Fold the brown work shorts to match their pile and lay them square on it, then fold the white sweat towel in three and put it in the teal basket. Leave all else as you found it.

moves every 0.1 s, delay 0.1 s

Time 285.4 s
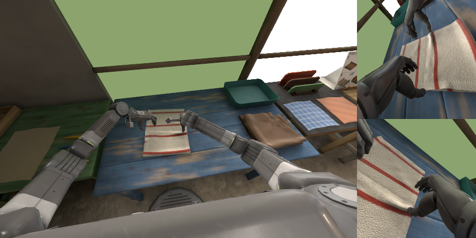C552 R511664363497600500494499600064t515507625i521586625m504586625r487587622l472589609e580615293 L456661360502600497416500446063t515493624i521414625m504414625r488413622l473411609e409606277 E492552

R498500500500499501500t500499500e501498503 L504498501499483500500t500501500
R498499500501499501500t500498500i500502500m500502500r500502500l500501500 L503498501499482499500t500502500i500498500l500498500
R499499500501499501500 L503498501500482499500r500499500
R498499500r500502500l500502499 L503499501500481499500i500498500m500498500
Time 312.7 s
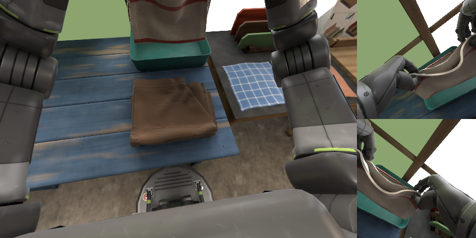C565 R521542378489597520481478596004t520545621i524565626m505564626r487557622l472559609e578553311 L476542372506597522509521403003t517455621i520438626m503437626r487445622l472443609e428548296 E492552

R499501525504500501500 L498501525505500500500
R498501525505500501500 L497502526505500500500
R497502526505499501500 L497502526505500500500
R496503528506500500500 L496503527506500501500
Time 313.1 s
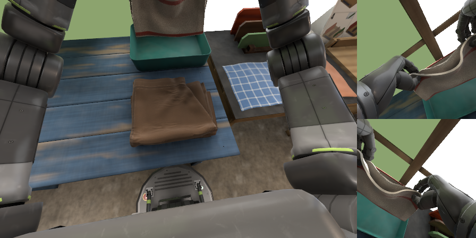C565 R520542388488596525481473594004t520545621i524565626m505564626r487557622l472559609e575552311 L476543382505596527509527404003t517455621i520437626m503437626r487445622l472443609e431547296 E492552

R496504529506500500500 L496503528506500501500
R495505529507500501500 L495504529507500501500
R496506528507500501500 L495506528507500500500
R495507527506500501500 L495507527507499500500m501515494
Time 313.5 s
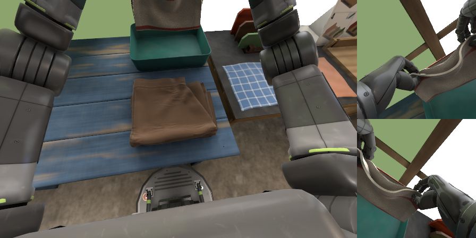C565 R519545401487594532481466592004t520546620i524565626m505564626r487557622l472559609e571552312 L474544394504594535508534406003t517455621i520437626m503437626r487445622l472443609e435547297 E492552

R495507525506500501500 L495508526506499501500
R496508522506500501500 L496508522506500501500
R497509519506501501500 L496509518506500500500
R497509515505501500500 L497509514505500500500t503470483i499525490l500501500
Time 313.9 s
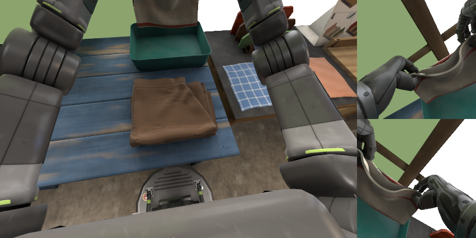C565 R517548411486591539481459589004t520546620i524565626m505564626r487557622l472559609e566552312 L472548405504591542508541409002t517455621i520437626m503438626r487445622l472443609e439547297 E492552

R497509511504500500500m500487494 L497510511504500500500
R498510508504500500500 L498511509503500500500
R499512507 L498513507i505526490
R498513506502500501500 L499513505502499501500r500501500
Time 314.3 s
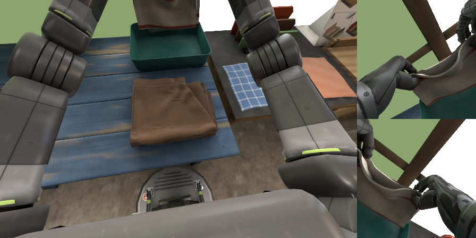C565 R516553417487589544481454587004t520546620i524565626m505564626r487557622l472559609e564555312 L471554410504589546508546411002t515454621i515436626m503438626r487445622l472444609e442549298 E492552

R499513504 L499513504t505470482i505527489
R499513503502500500500 L499513503502500500500m502514493
R499512502 L499513502
R499513501 L499513501
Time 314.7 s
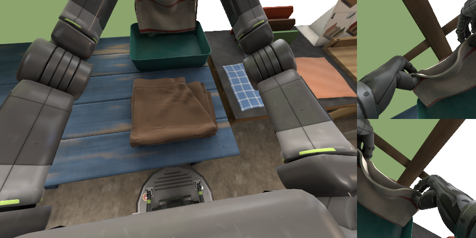C565 R516558419486588546481452586003t520546620i524565626m505564626r487557622l472559609e563557312 L471559412503588548508547412002t515454621i515436626m503438626r487445622l472444609e442551298 E492552

R499512500501500501500 L499512500501500500500
R499507499 L500508499
L499502498
hold
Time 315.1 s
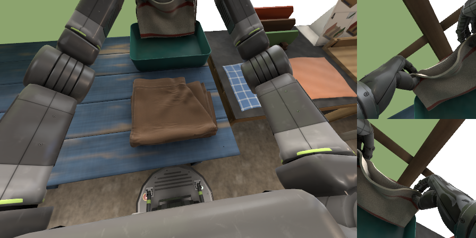C565 R515563419486587546482452586003t520546620i524565626m505564626r487557622l472559609e564560312 L471563413503587549508548413002t515454621i515436626m503438626r487445622l472444609e442555297 E492552

Lr500501499
hold
R500499499
hold
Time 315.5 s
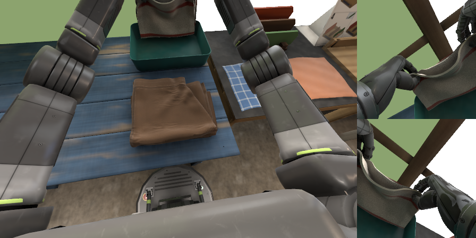C565 R516563419486587546482452586003t520546620i524565626m505564626r487557622l472559609e563560312 L471563413503587549508548413002t515454621i516436626m503438626r487446622l472444609e442555297 E492552

hold
hold
hold
hold
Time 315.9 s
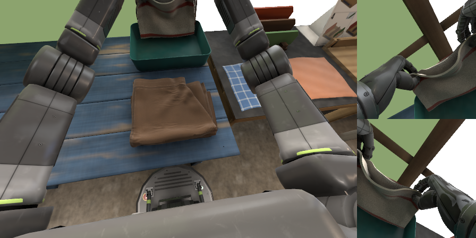C565 R516563419486587546482452586003t520546620i524565626m505564626r487557622l472559609e563560312 L471563413503587549508548413002t515454621i516436626m503438626r487446622l472444609e442555297 E492552

hold
hold
R500502498 L500502498
R500505498 L500505497
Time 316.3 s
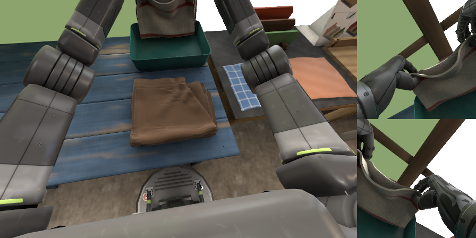C565 R515563419486587546482452586003t520546620i524565626m505564626r487557622l472559609e563560312 L471563413503587549508548413002t515454621i516436626m503438626r487446622l472444609e442555297 E492552

R500507497e502502500 L500507497e498503500
R500507497 L499507497e497502499
R501506496 L499506496
R501507496 L500506495
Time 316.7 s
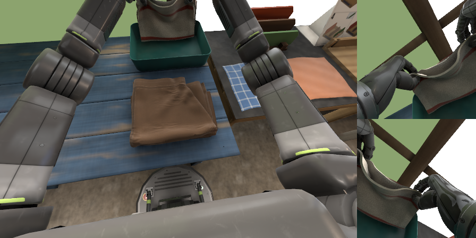C565 R516566419486587546482452586003t520546620i524565626m505564626r487557622l472559609e565562311 L471566412503587549508548413002t515454621i516436626m503438626r487446622l472444609e441556297 E492552

R501507495499500499500 L500507494
R501507494 L501507494
R500506491499500500500 L500507492499500500500
R501507489499500500500 L501506489498500500500
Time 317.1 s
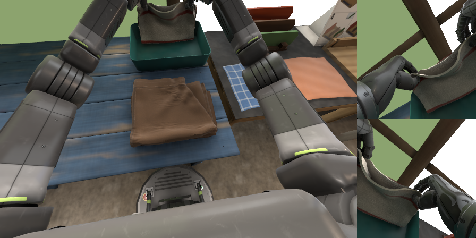C565 R516570417486588546481453586003t520546620i524565626m505564626r487557622l472559609e566564311 L472570411503587548508548413002t515454621i516436626m503438626r487446622l472444609e439559297 E492552

R502507487498500500500 L501506487
R502507486 L502508485498500499500
R501508485498500500500 L502508485498500499500
R502509485498500499500 L501509484498500499500
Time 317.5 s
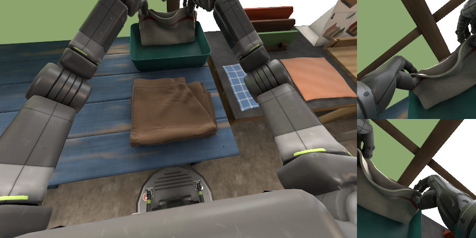C565 R517573413486589544481454587004t520546620i524565626m505564626r487557622l472559609e570568310 L472573406503589546508546411002t515454621i516436626m503438626r487446622l472444609e435563296 E492552

R502510484497500500500 L502510483497500500500
R502510482497500500500 L502511482497500500500
R503511481497500500500 L503511482497500500500t505470482
R503511481497500499500 L502511482497500500500
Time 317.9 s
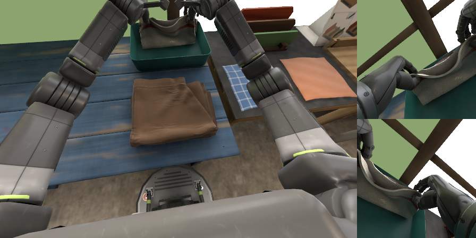C565 R518578406487591540481458589004t520546620i524565626m505564626r487557622l472559609e574573308 L473578399504590543508543410002t515454621i516436626m503438626r487446622l472444609e431568294 E492552

R503512482497500499500 L502511482497500499500
R502511482497500500500 L502512482497500499500
R501512483497500500500 L502512483497500499500
R502511483496500499500 L502512483496500500500
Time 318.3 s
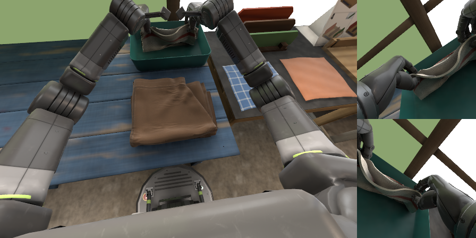C565 R519583399487592537481461590004t520546620i524565626m505564626r487557622l472559609e578578305 L474583393504592539509539408002t515454621i516437626m503438626r487446622l472444609e428573292 E492552

R502511484496499499500 L502511484496500500500e494505497
R502511484496500500500 L502511485496500500500
R502511486497500500500e507504496 L501510486497500500500
R501509487497500499500 L502509486497500499500m501514494
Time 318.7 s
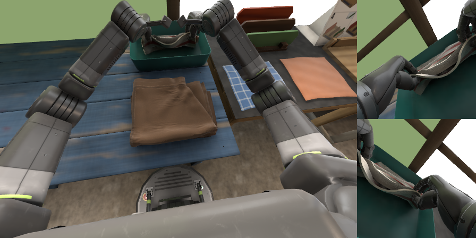C565 R520588393487594532481466592004t520546620i524565626m505564626r487557622l472559609e581581303 L475588386504594535509534406002t515454621i516437626m503438626r487446622l472444609e425576290 E492552

R501508488497500499500 L502508488497500499500
R501509489497500500500 L502509489497500499500
R502508491497500500500 L500508491497500500500
R501506491497500500500i495475490 L500507491497500500500
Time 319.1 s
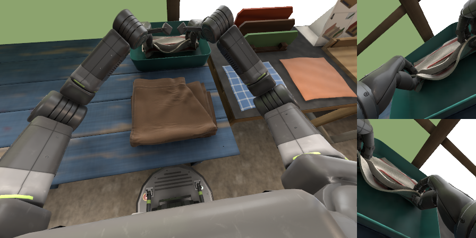C565 R520592389488595528481470593004t520545621i524565626m505564626r487557622l472559609e584583301 L476592382505595531509530405002t515455621i516437626m503438626r487446622l472444609e424579288 E492552

R501505492 L501506492
R500505492498500499500 L501505492498500500500
R501505493498500499500i502474490 L500505493498500500500
R501504494498500500500m501488495 L500504494498500500500
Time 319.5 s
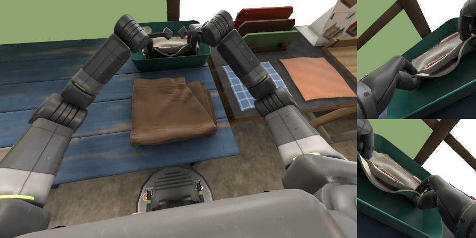C565 R521596385489596525480473594004t517545621i518565626m504563625r487557622l472559609e585585300 L476596379505596528509527404002t515455621i516437626m503438626r487446622l472444609e423581287 E492552

R501503496 L500503496
Rr500499500
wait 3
L500498499
hold
L501498499
hold
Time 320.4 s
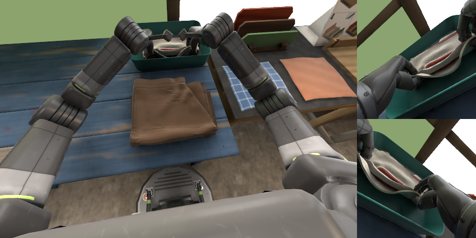C565 R521597385488596524480474595004t519545621i522565626m505563625r487557622l472559609e586585300 L476597378505596527509526404002t515455622i516437626m503438626r487446622l472444609e423581287 E492552

hold
hold
R499499498 L499500498
R499500496 L499501497
R500502495501500500500 L499502496501500500500
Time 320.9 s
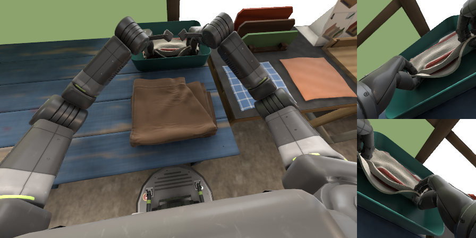C565 R521597384488596524480474595004t519545621i522565626m505563625r487557622l472559609e586585300 L476597378505596527509526404002t515455622i516437626m503438626r487446622l472444609e423582287 E492552

R500503495502500500500 L500502495502500500500
R500503495 L500503494
R500502495501500500500 L500503495502500500500
R500502495501500500500 L500503496
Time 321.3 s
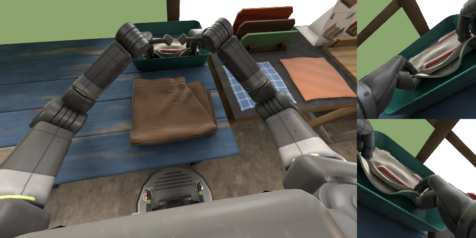C565 R521598383488596526480472594004t519545621i522565626m505563625r487557622l472559609e587587298 L477598376505596528509528404002t515455621i516437626m503438626r487446622l472444609e422583286 E492552

R500502496501500500500 L500502496
L499501497
hold
R499499499
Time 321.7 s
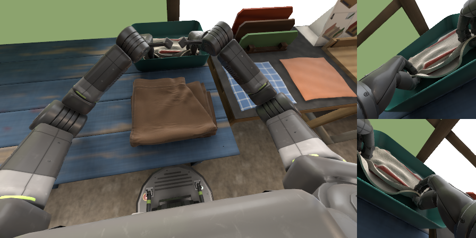C565 R521599382488596527480471594004t519545621i522565626m505563625r487557622l472559609e588588297 L477599375505595529509529405002t515455621i516437626m503438626r487446622l472444609e421585285 E492552

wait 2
Rt501527485i498475490m500488495 L500499500t504475487i504523492m501512495
R499498500499500500500t500523488i498477492m500489496 L500499501499500499500t503479490i504521493m501511495
R499498501t499517492i497481494m500491497l500499500 Lt502486493i503517494m501509496r500499500l500499500
R500499501499500500500t499515493i497482494 L499498500499499500500t499500499i502509497m501505498r500496500l500496500
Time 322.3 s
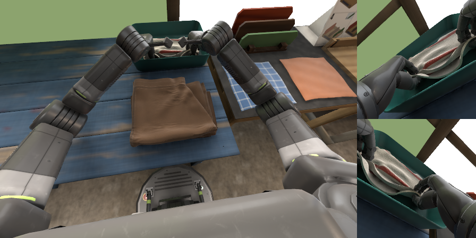C565 R521599382488596526480472594004t519545621i523565626m505563626r487557622l472559609e588588298 L477599376506596529509528404002t517455622i519437626m503439626r487446621l472444609e422584285 E492552

R500499501499500500500t498509496i499486495m500493497r500501500l500501500 L499498500499499500500t498511502i501503499m501501499r500493500l500493500
R500499501498500500500t498497501i500492498m500497499r500504500l500504500 L500498501498500500500t497511502i501502499
Rt497487503i500498499m500500499r500507500l500507500 Lt497513502i500498499m500497499r500494500l500494500
R499498500499500499500t497488502r500505500 L500498500499500500500i500498499m500498499r500497500
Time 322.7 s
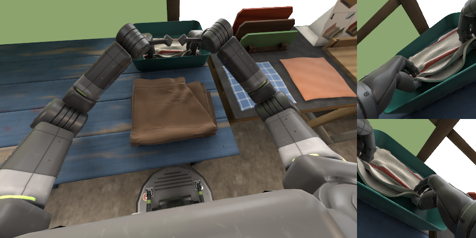C565 R521599383488596524480474595010t517538623i521563626m504563625r487561622l472562609e587587298 L477599376506596526509526404014t515468624i521439625m504439625r487438621l472437609e423583286 E492552

R499498500499500499500t497487501i500503499m500504499r500506500l500506500 L499498500499500500500t499507500i500495500m500495500r500495500l500495500
Ri500502500m500502501r500502500l500503500 L499498500499500499500t500501500m500497500r500497500
R500498500499500500500t499493500i500505500m500505500r500505500l501505500 L499498500498500499500t501502500i500495501m500495501r500495500l500495500
R500498500498500500500t500498500m500503500 L500498500m500497500
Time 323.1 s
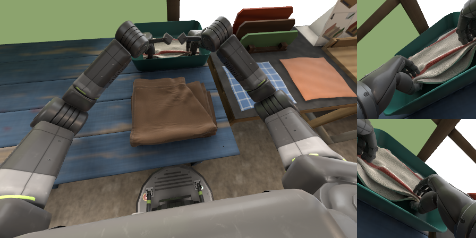C565 R521599383489597523480476595025t515526624i521565625m504565625r487566622l472568609e586586299 L476599376506597525510524403024t514474624i521434625m504434625r487434621l472432609e423583286 E492552

R500497500498501500500m500503500l500503500 L500497500498500500500m500497500r500497500
R500497500498501500500i500502500r500502500l500502500 L500497500498500500500t500501500i500499500l500499500
R500495500498500500500m500501500 L500495500498500500500t500501500
R499493500497500499500m500501500 L500494500497500500500t500501500i500499500m500499500r500499500l500499500
